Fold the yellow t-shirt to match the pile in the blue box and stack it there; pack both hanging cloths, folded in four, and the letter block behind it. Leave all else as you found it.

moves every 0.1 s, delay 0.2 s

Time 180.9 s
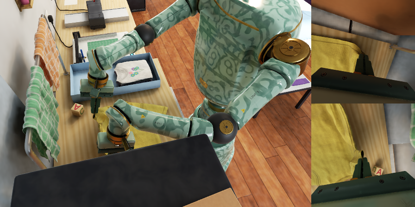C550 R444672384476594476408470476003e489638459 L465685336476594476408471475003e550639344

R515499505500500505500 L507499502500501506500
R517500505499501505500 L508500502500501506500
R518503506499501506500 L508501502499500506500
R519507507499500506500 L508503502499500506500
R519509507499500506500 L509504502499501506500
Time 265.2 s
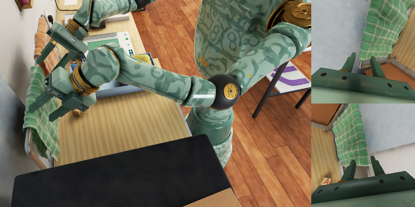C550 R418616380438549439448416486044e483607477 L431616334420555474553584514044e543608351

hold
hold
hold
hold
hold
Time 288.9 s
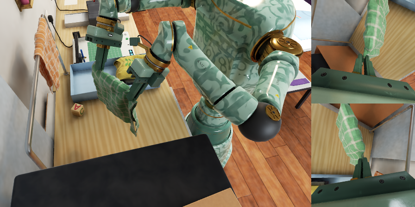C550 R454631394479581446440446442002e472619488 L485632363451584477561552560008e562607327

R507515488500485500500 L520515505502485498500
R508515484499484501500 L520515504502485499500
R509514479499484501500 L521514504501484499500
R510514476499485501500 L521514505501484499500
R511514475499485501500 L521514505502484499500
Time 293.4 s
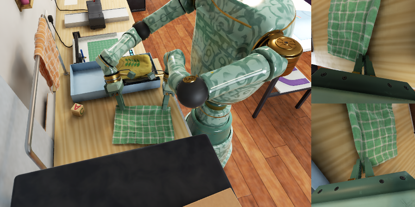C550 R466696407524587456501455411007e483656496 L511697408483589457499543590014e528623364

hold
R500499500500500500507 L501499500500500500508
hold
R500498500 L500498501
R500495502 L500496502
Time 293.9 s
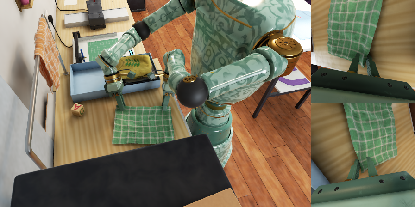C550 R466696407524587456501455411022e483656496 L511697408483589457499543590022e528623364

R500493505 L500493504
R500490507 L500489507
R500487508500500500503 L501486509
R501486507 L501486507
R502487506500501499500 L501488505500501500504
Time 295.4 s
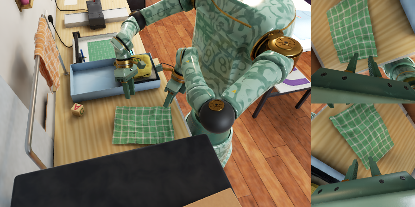C550 R475681412510591460460466414032e478648504 L514683401471594482544530585034e543623342

R520496501505516497500 L506496482505518499500
R520498501505516497500 L506498484505518498500
R519499501505516497500 L505500486504517497500
R520501500504516496500 L504500487503516497503
R521502498503517495500 L504501488502516496500
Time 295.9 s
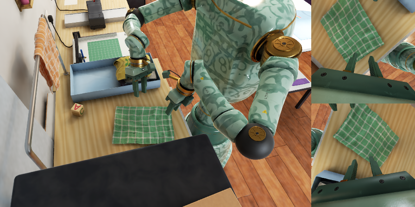C550 R487679413501594467432477430036e476643501 L518681390472596502572519566034e568629325

R521503497503517494500 L504503489502516496500
R521503496503517494500 L503503488502515496500
R522504496503517495500 L503504488502515496500
R524506495503517495500e503502484 L502505489502516496500
R524507494503517495500 L502506490502516496500
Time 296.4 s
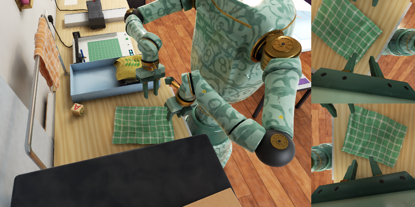C550 R498681411500596472412487455036e476641494 L519683383482597514590510543037e578629322

R525508493503517495500 L502507490502515496500
R525509492503517495503 L501508490502515496500
R525510492502516495500 L501509490502516496500
R524510493502515496500 L501508492502515497500
R516506496502510497500 L500505495501509498500
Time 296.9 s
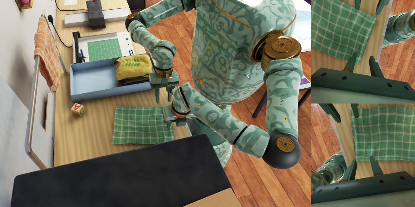C550 R512686407501597476401497485039e479642484 L520687377495598522599502514037e581631321

R506502499
R500500500
hold
R500500500 L501501501
R500506500 L500506500
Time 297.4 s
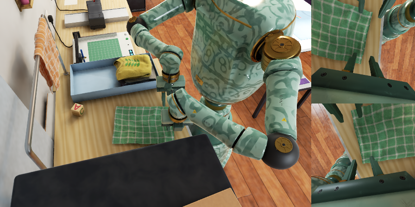C550 R516688406501598478400500494039e480642480 L520689376499597523600500506037e580631322

R500512500500501500497 L498511499500501500500
R500513500 L497513499
R500513500499501500500 L498513499500501500500
R500512500 L499512499500501500500
R501511501500501500500 L499511499
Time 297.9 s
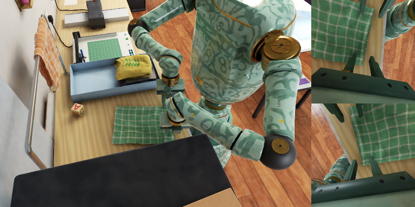C550 R516694406501597478400500495036e481646481 L519694375500597523600499505037e580634322

R500511500 L500511500
R500510500e504510502 L500510500
R501509500 L500508500500501501500
R500508500 L500507501
L500505500
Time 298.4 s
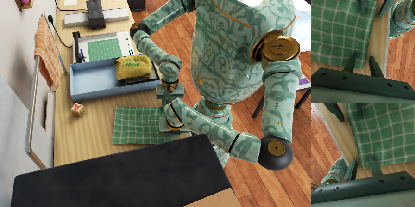C550 R516699406501597477400500496036e483650482 L519700375499597523600500504037e580637323

R500506500 L500505500500500499500
hold
hold
R499506500500500499495 L499505500500500499494
R498506500500500499490 L498504500500500499489
R498506500 L498504500
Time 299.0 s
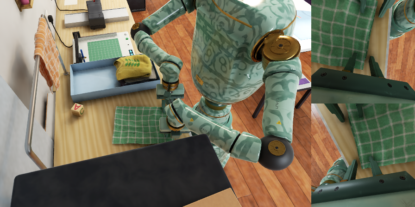C550 R516699406499597477400499496036e483651482 L519700375498597523600501504036e580638323

R499506501501500498493 L499504500500500498493
R498506500 L498504500
R498506500501500499495 L498504500500500499496
R497505500 L497504500
R498505501500500499495 L498504500500500499496
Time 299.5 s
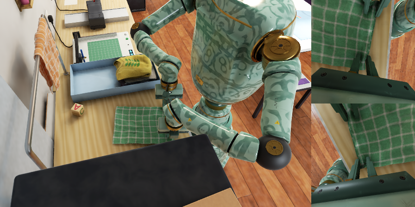C550 R514699406500597477400499496015e483650483 L518700375499597522600500504015e578638324

R497505501 L497503500
R497505501501500499497 L497503500500500499497
R496505500 L497503500
R496505500 L497503500
R496505501 L497503500
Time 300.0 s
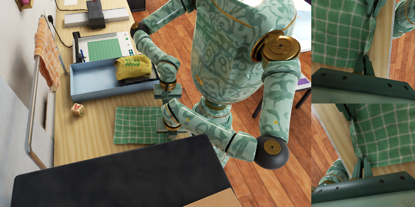C550 R513699406500597477400499496006e483650483 L516700375499597522600500504005e577638324

R496505501 L497503500
hold
hold
hold
R495499500500501502500 L497497500499500502500
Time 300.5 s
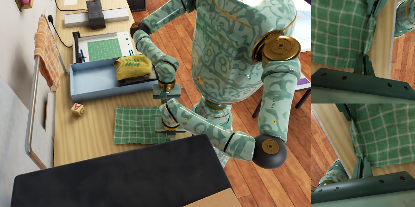C550 R512699406501597477400500496006e482650484 L515700375499597522600500504005e576638324

R493494500500501504500 L494492500498500504500
R492488500500501505500 L491487500498500505500
R492485501500501505495 L491484500498501505500
R490484501500501504500 L490483500498501505500
R488484501500500504500 L488484500498501504500
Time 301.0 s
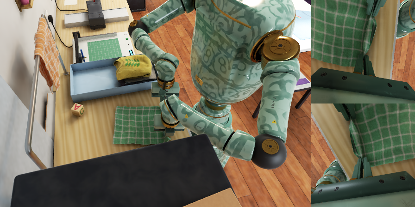C550 R509695406494597477400493498003e481646483 L512695375493598520600507503005e576636324

R484482500500500506500 L485482500498500505500
R482481500500500507500 L482480500499500506500
R480481500500500507500 L479479501500500507500
R478482500500500507500 L478482501500500507500
R477486500500501505500 L477486500500500506500
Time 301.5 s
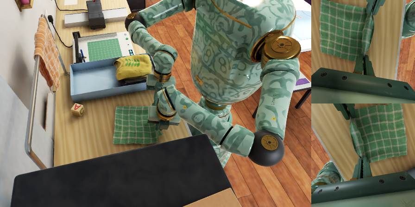C550 R500685405483596477402482498003e477638483 L503685375483597517599517502005e572632324

R478490500500501504500e497496505 L477489500500500504500
R478492501500500504500e498499506 L477492500500500504500
R477495501500500503500 L477495500
R477500500500500500500 L477500500500500500495
R478506500500500496500 L477506501500500496500
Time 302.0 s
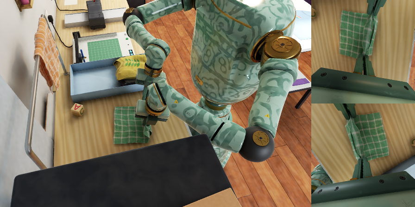C550 R487679406476594477403475498003e476634486 L490680375476595517597524502005e565631327

R478511500500500494500 L478510501500500494500
R478512500499500493500 L478512500500500493500
R480513500499500492500 L479514500499500492500
R482514500500500492500 L481514500499500492500
R484513500500500492500 L484513500500500492500
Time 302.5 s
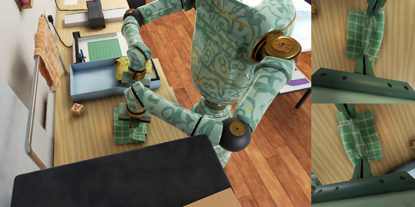C550 R476684405486596477401485498003e476638489 L479685375486597518599514502004e554632334

R487512500500500492500 L486513500500500492500
R489511500500500492500 L488512500500499493500
R490510501500500493500 L490510501500499494500
R492508501500500494500 L491509500499500494500
R493507500500500495500 L492508500499500494500
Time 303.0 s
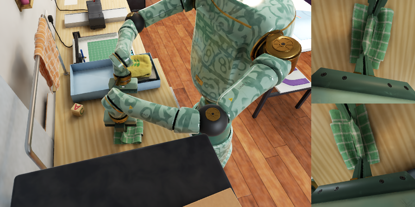C550 R468691405501598478400501498003e477642489 L471692375501598518600499502004e541633346

R494507500500500495500 L494507500500500494500
R496505500500501495500 L496506500500500495500
R499503500499501496500
L500500500500500499500
hold
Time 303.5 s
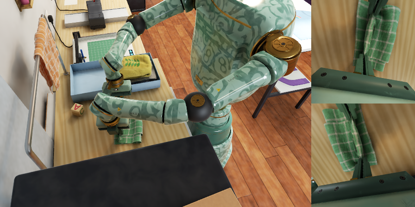C550 R465695405512597477401512498003e478644487 L467696375511598518599488502004e533633359

hold
R499501500 L500501501
R497502500501500500510 L500502501500500500510
R496502500501499500506 L499502500500500501506
R496501500500500500505 L497501500500500501504
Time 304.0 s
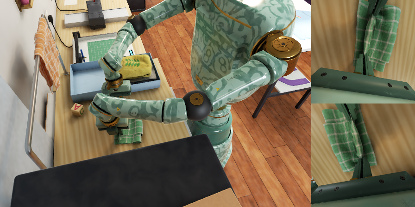C550 R464696405512597478401512499013e479644487 L467697375512598518599488502013e532633360

R497500500 L496501500499500502500
R496500501500500500510 L496500500499500502510
R495500501 L496500500500500501500
R494500500 L495500500500500502500
R493500500500500501500 L493500501500500503500
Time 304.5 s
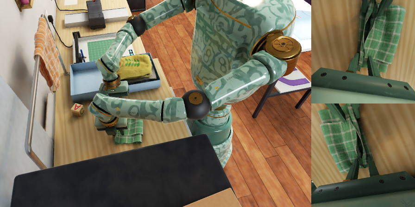C550 R462696405512597478401512498026e479644486 L465697374509598518599490502026e531633362

R491500500500500502500 L491500500500500505500
R489500500500500502500 L489500500500500506500
R488499500500500502500 L488500500500500505500
R488499499500500502500 L488500501500500505500
R488500500500500502500 L489499501500500506500
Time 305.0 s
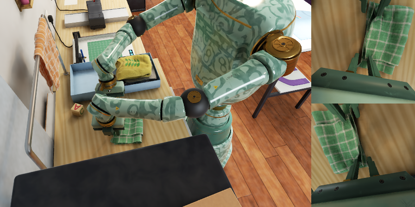C550 R456697405510597478401510498026e479643484 L460698374502598518600498502026e530633364

R491500501500500502500 L492499500500500506500
R494499501499500503500 L494499499500500505500
R497496501500500505500 L496496500500500507500
R499492503500500508503 L498491500500500509503
R501484503500500509500 L500485498500500509500
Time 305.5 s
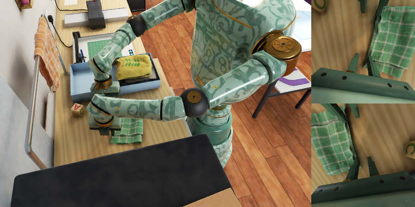C550 R452696405505597478400504498026e479642484 L455697375491598518600509502026e532634361

R503478503500500509503 L500479498500500509500
R505475503500500509500 L500474498500500509500
R506475504500500508500 L501474498500500508500
R504483502500500505500 L502483499500500505500
hold
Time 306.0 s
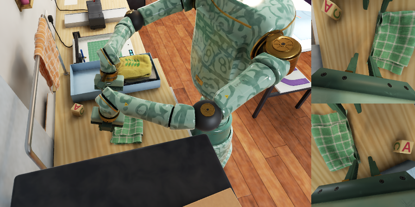C550 R453685407488597477401487498030e476638490 L454686373474595517597526502029e539632348

hold
L500500500
R502499501500501500500 L501498500500500500503
R505499501500507499500 L503494500500499502500
R506498502501514498503 L504491500500498503500
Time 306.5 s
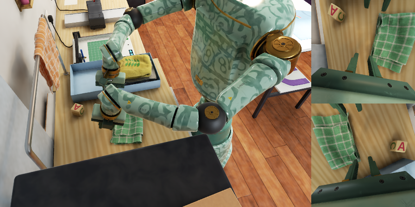C550 R454683407486596477401486499030e475637490 L455684373473595517596527502032e540632347

R508498502502517498500 L506490499500498503500
R508498502502518498500 L506489499501498503500
R507499502502518497500 L506488500501498504500
R507499502502518497500 L506489500500499504503
R507499502502517498500 L506489500500499503500
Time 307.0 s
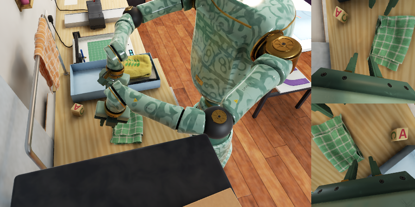C550 R457683408484597484404489525033e475635489 L457680373467593516594532505032e544631343

R508499502501517498503 L506489500500498503500
R508499502501517497500 L506489500500498503500
R507499502502517497500 L506489500500498503500
R507500502502518497500 L506489500500498503500
R508500502501518497500 L506489500500499503500
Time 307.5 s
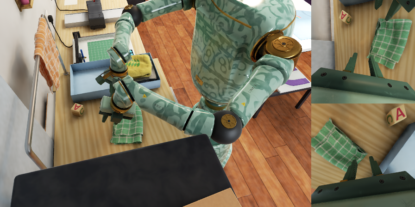C550 R461683409485599492419492558036e475631485 L460673373460590515592539508035e549629337

R507500501499517497500 L506489499501499504500e508494492
R508502501497516497500 L506489500501498504503
R508505501496516497500 L506489500500498503500
R508506501496516497500 L506489500500499503500
R508507500495516497500 L506489500500498503500
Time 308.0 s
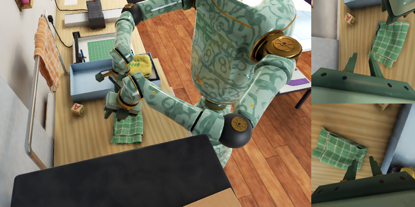C550 R465684410488599494439497579036e475630485 L463668372454588514589545511038e553627334

R508509500495516496500 L506489500500498503500
R507511500495517496500 L506488499500498503500
R507511500496517497500 L506489500500499503500
R506510500496516497500 L506489500500499504503
R505510500495516497500 L506488500500498504500
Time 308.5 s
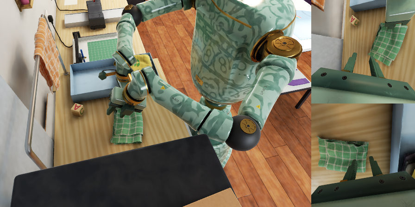C550 R469689410492599488470509595036e475634488 L466661372448584512585551514038e558625330

R504510500495516496500 L506488500500498503500
R502509500496515497500 L506489500500498503500
R501509500498510498500 L506489500500498503500
R501508500 L506489499500499503500
R501507500 L506489499500499503503
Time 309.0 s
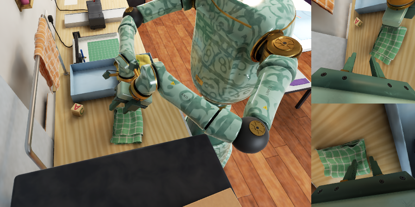C550 R470695409493598483497517599036e475637491 L469655372442581510581556517041e561623328

R501507500 L506489500501498504500
R500507500 L506489500501498504500
R500506500 L505490500500498503500
R501503500 L503493500
hold
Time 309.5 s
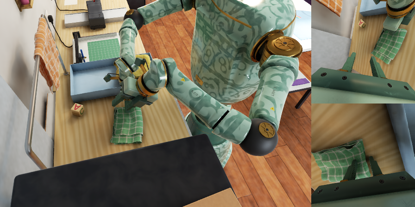C550 R470699409493598483498517599036e476640491 L472649372436577509576561520044e565622326

hold
hold
R501502499498500500496
R501502498497500500492
R500502497496500500500
R500502497496500500495
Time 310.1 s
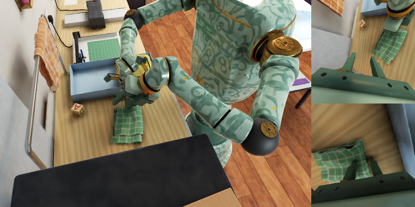C550 R470699409493598482498518598028e476640491 L473649372436577508576561520044e565621325

R500502496496500500500
R500502496495500500496
R500502495495500500500
R500502496495500500493
R500502495494500500500
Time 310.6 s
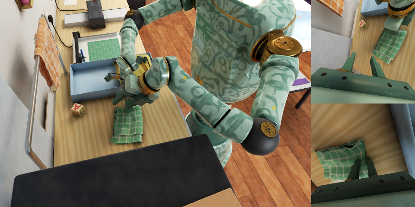C550 R470699408494597476498524597021e476642494 L473649372436577508576561520044e565621326

R499501496494500500497
R499501497493500500500
R499501497493500501493
R499502497493500501493
R500501498493500500500
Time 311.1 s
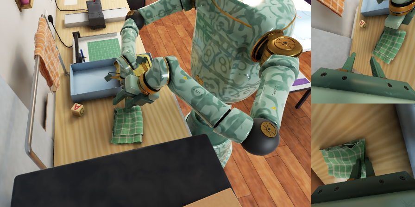C550 R470699407494594466497534594005e477645498 L473649372436577508576561520044e565621325

R500501498493500500500
R500501498494500500500
R500501498496500500490
hold
hold
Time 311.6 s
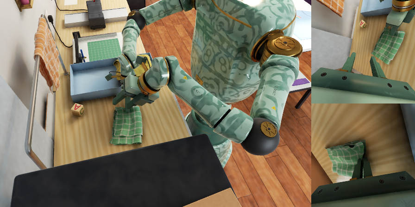C550 R470698406494589455497545589004e478648503 L473649372436577508576561520044e565621325

R501502501
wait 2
R501497500
R501492499503499500500
R500488498
R500485497503499500500
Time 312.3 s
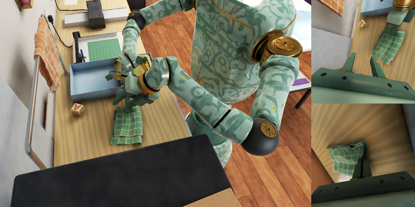C550 R470697406494589454497545589003e477647502 L472649371436577508576561520044e565621325

R501482496
R501481495503500500500
R500479494504499500500
R499478493505499501500
R499476492506499501500
